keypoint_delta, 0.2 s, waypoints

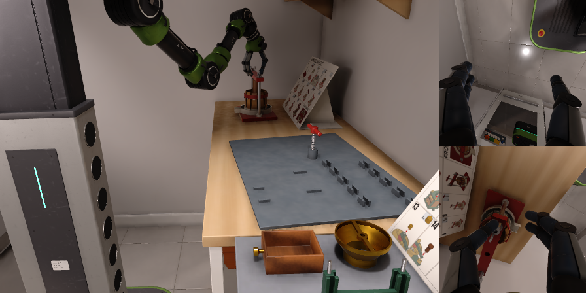R 151 220 1499, 1 100 1, -86 1 -50, 45, tips 0 -33 146, 12 29 147, -12 29 147. L -673 543 1098, 0 95 30, -2 30 -95, 126, tips 0 75 145, 12 -74 147, -12 -74 147. Base. Camera 1339, -1 36 93, 100 4 0

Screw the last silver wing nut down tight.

R478500516494501497502500502t500502500i500501500m500501500 L500500500i500500500m500500500 B500500499
